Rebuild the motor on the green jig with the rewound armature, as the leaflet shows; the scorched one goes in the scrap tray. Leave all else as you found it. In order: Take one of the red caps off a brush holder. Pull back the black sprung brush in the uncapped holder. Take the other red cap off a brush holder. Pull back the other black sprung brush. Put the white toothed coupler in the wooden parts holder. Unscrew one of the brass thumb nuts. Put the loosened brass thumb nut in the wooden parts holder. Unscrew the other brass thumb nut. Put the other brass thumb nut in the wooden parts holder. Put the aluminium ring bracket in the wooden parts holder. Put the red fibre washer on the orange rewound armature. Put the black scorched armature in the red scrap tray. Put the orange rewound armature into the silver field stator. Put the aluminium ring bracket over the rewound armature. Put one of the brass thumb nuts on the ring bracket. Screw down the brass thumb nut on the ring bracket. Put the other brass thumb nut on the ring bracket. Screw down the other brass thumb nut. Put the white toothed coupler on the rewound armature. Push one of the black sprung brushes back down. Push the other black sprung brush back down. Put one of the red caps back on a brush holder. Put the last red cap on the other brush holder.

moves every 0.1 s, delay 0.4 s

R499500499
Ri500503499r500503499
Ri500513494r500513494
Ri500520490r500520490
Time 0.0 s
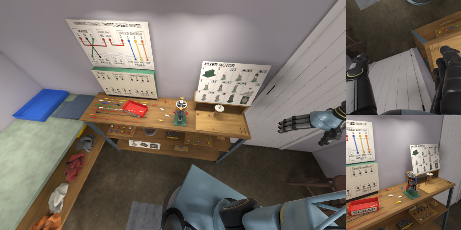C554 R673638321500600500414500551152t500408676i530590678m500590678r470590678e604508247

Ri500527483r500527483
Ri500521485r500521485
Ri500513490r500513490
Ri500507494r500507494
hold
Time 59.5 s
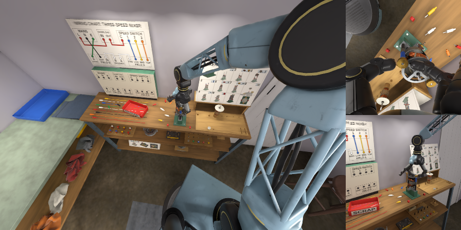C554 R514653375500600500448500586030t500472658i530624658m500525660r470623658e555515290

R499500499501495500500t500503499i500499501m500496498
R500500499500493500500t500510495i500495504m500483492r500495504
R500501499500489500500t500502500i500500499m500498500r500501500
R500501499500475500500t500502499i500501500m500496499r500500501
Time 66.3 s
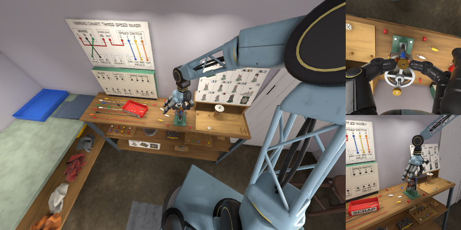C554 R514653374500600500400500506028t500472658i530611667m500523660r470611667e564517293

R500500499501530500500
R500501498500512500500i500502498
Rr500501499
R500501499i500501499
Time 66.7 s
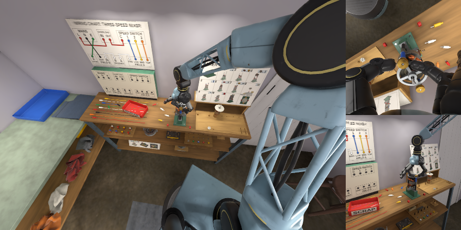C554 R514653375500600499427500568030t500472658i530620661m500525660r470621660e557515290

Rt500501500m500499500
R499500499500498500500t500504500m500495500
R499500499500496500500t500504499i500499502m500492497r500499501
R499500499500493500500t500500501i500501500m500499500r500501500
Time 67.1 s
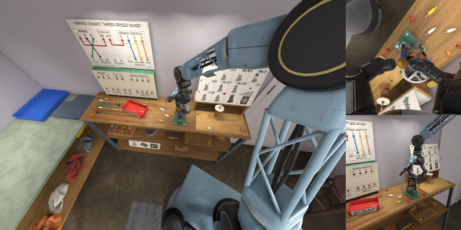C554 R514653374500600500448500586030t500472658i530624657m500525660r470624657e555515289

R499501498500490500500t500502500m500500501
R500501498500478500500t500505498i500497502m500491497r500497503
R500501499501464500500t500511494i500494505m500480490r500494505
R500500499501456500500t500513493i500491507m500478487r500491507
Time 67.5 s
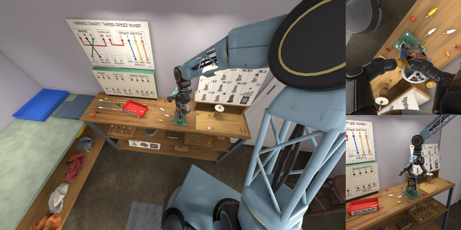C554 R514653375500600500446500584023t500475657i530624657m500521660r470624657e555515289

R500500499500454500500t500509496i500493506m500485492r500492506
R499500499500454500500t500507498i500495504m500488495r500492506
R499500499500454500500t500505499i500497502m500492497r500492505
R500500498500454500500t500503499i500497502m500494498r500492505
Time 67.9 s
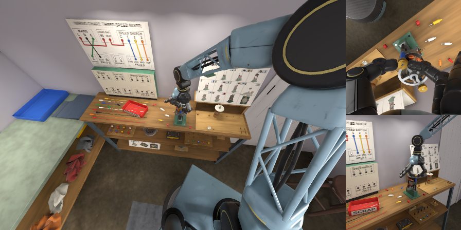C554 R514653374500600500421500562018t500477657i530619662m500518659r470621660e558515290

R500501499500453501500t500502499m500496498r500492505
R500501499500453501500i500502499m500496498r500492505
R500501498500455500500t500501500i500505496m500497499r500495502
R499501499500470500500i500507495r500502499
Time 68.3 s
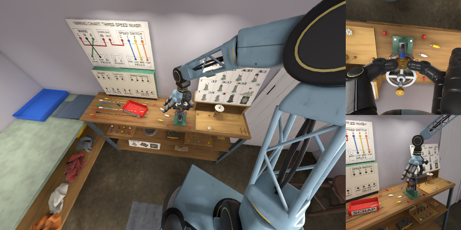C554 R514653374500600500400500498018t500477657i530610669m500518660r470611668e564517293

R499501499500488500500i500506495m500497499r500507495
Rt500501500i500503498m500498499r500510494
Ri500502498r500509494
R500501499500501500500t500501500
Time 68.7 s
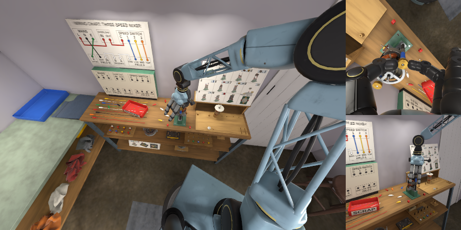C554 R514653374500600500425500434019t500477657i530608670m500519660r470601673e572519296

R499501499500503500500t500501500i500499500m500499500r500498501
R499501499500508500500t500499500m500500501r500494504
R500501499500523500500m500501500
R500501499500538500500t500499500
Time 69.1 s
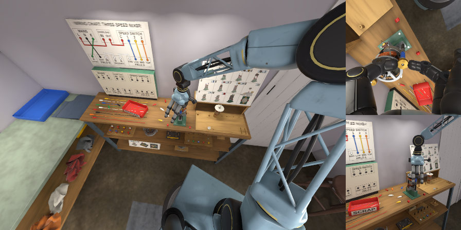C554 R514653374500600500432500427020t500476658i530614666m500519660r470611667e573520296

R499500499500546500500t500498500m500501500
R499500500500548500500t500497500m500503500
R500500500500548499500t500495499m500505499
R500500499500547499500t500496500i500502499r500502499
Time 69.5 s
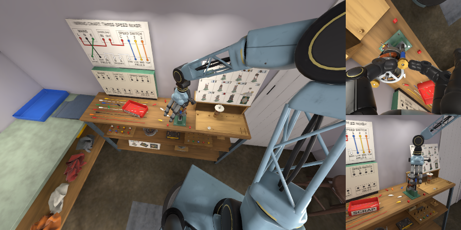C554 R514653374500600500421500439022t500475658i530613666m500520661r470608669e571519296

R500500499500546500500t500499500i500506496r500510493
R500500499500545500500t500501500i500508494m500501500r500513491
R500500500500545500500i500508494r500512491
R500500499500545499500i500506495r500508493
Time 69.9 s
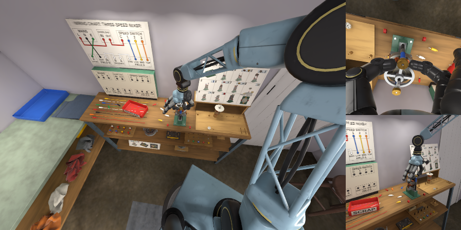C554 R514653374500600500400500504028t500472658i530613666m500523661r470607670e564517293

R500500499500532499500r500505496
R500501499500514500500
R500501499i500501499r500502499
hold
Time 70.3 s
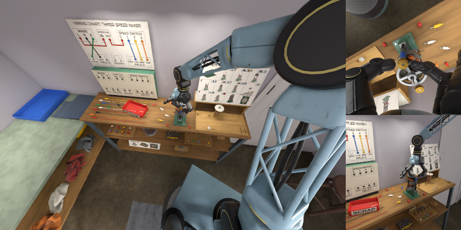C554 R514653375500600500420500560031t500471658i530619661m500526660r470618663e557515290

hold
hold
R500501498501498500500t500502500m500498500
R499500498501495500500t500505500m500495500
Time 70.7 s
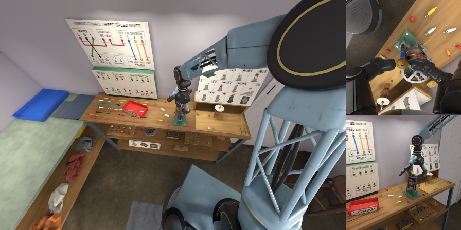C554 R514653375500600500448500586031t500472657i530624657m500526660r470625657e555515289

R499500499500493500500
R499500499500489500500t500499500m500499500
R499501499500475500500t500505498i500497503m500491496r500499500
R500501499500461500500t500512494i500493506m500481489r500497503
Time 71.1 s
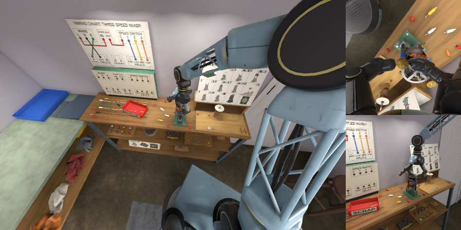C554 R514653375500600500447500585030t500472658i530624657m500525660r470623659e555515289

R500501499500455500500t500518490i500493506m500473483r500494505
R500500499500454500500t500513493i500492506m500480489r500491507
R499500499500454500500t500511496i500492506m500484493r500491506
R500500499500454500500t500507498i500492506m500490496r500492506
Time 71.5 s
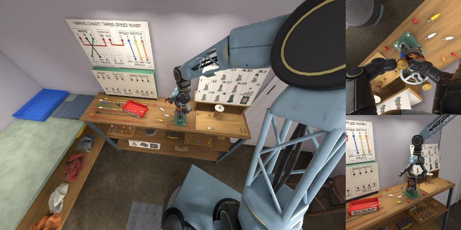C554 R514653374500600500430500572022t500475657i530624657m500520659r470622659e557515290

R499501499500454501500t500505499i500492505m500493498r500494504
R499501499500453501500t500503499i500492505m500495498r500494504
R500501499500452500500t500502499i500492505m500497499r500498501
R499501498500457500500t500501499i500493504m500498499r500503498
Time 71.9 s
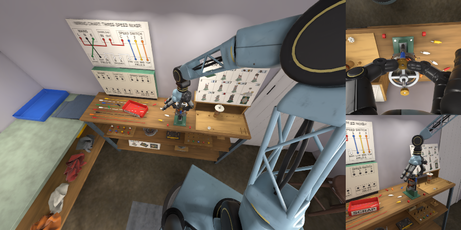C554 R514653374500600500401500512017t500478656i530615665m500518658r470612667e563517292

R499501499500474500500t500501500i500498501m500498500r500508495
Rt500501500i500503498m500499500r500510493
Ri500506496m500499500r500510493
Rt500501500i500508495r500508494
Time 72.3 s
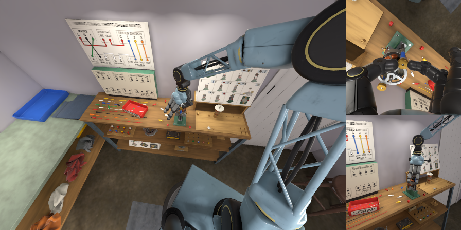C554 R514652374500600500417500444018t500477657i530605672m500519659r470603674e570519295

Rt500501500i500505497m500499500r500505496
R499502499500503500500t500501500i500498501m500499500r500499501
R499502499500510500500t500499500i500495503m500501500r500497502
R499501499500526500500i500495503
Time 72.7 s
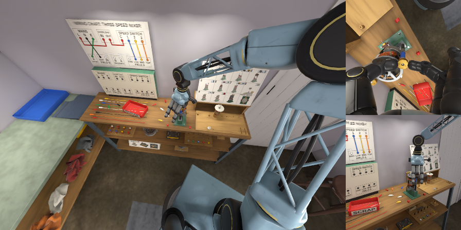C554 R514652374500600500432500427020t500476657i530605672m500519659r470610669e573520296

R499500499500541500500t500498500m500501500r500499501
R499500499500547500500m500501500
R500500499500548500500t500496500m500504500
R500501499500547499500t500496500
